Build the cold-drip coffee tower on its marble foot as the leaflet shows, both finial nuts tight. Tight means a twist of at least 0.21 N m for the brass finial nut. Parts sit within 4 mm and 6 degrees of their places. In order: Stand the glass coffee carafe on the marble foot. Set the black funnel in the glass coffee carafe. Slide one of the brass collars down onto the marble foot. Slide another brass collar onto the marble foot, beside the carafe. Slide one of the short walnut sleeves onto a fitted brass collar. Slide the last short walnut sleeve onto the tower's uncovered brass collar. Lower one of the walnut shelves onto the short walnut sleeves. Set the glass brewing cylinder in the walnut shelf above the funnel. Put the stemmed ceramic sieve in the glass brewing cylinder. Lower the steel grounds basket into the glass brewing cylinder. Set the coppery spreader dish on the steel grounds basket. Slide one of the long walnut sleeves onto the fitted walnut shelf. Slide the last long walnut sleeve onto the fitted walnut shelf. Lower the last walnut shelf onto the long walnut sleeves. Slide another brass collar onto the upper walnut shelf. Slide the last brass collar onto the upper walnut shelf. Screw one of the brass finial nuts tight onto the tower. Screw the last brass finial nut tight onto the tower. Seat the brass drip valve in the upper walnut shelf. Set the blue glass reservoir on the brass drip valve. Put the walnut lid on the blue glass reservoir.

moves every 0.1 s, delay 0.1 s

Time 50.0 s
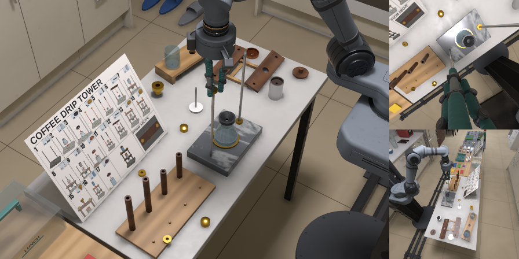C548 R514766523500600500544500590022e572684532

R500504500500518500500
R500503500500518500500
R500501500500511501500
R500500500
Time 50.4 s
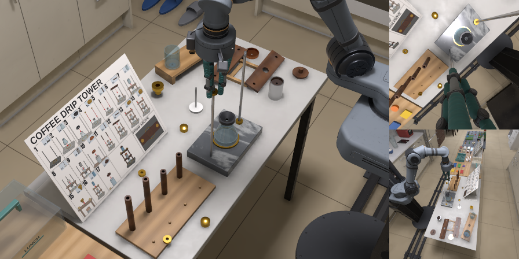C548 R514767523500600500563500578022e572684532

hold
hold
R499500499505501495500
R499500499510501491500
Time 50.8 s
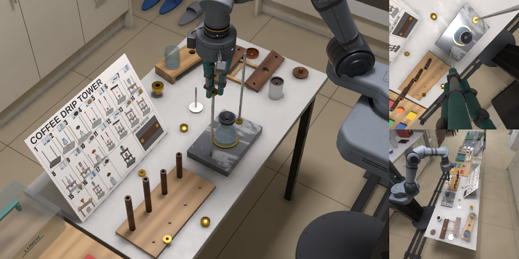C548 R514767523499600500565500576022e573684532

R499501499513500489500
R499501500513499489500
R499501500513500489500
R499501500512500490500
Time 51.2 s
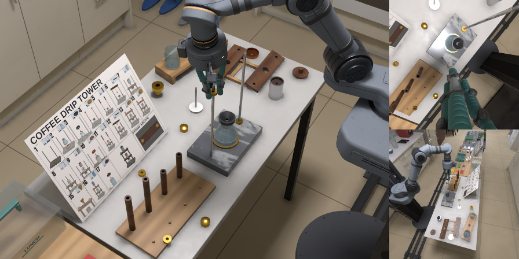C548 R514767523515597517564478574022e561690522

R499501500512500491500
R499502500512500491500
R499508500
R499516500503500499500
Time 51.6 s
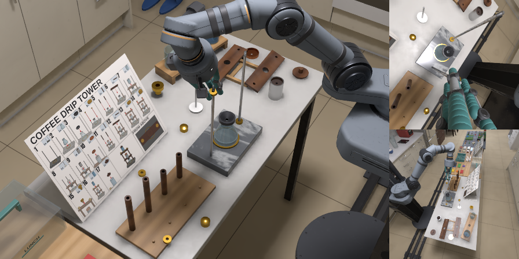C548 R514768522530589533559455568023e550699511

R499530501500499500500
R499542501
R499549501e492517506
R499551500
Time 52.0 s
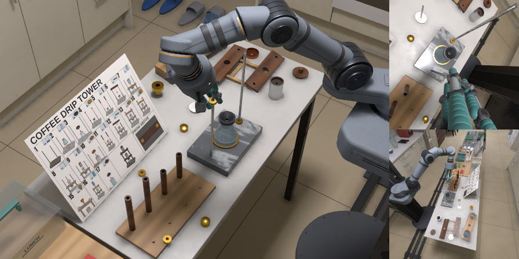C548 R514779522531588536558453567022e547702510

R499552500
R499552500
R499552500
R499551500
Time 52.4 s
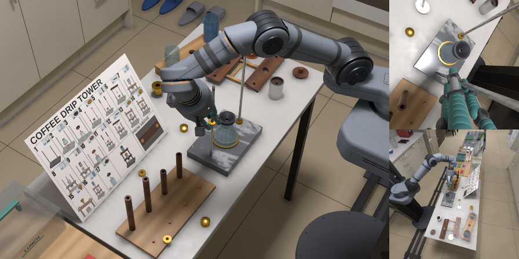C548 R514798522531588536558453567022e543712511

R499550500
R499547500
R499538500
R498528500
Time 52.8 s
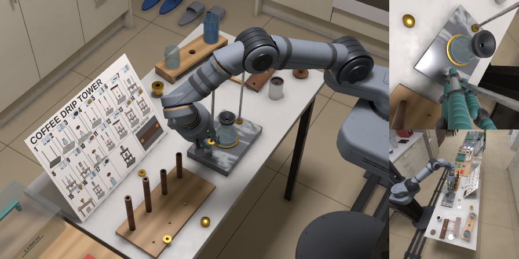C548 R514822522531588536557453567022e538724510

R499520500
R499514500
R499507501
hold
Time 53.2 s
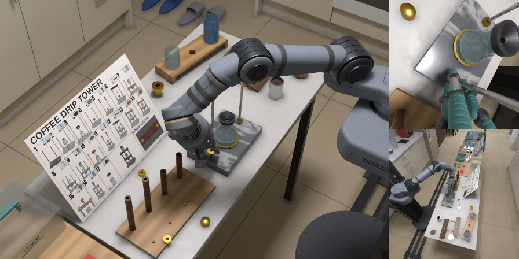C548 R514832522531588536558453567022e536730510

hold
R499501500500500500517
hold
hold
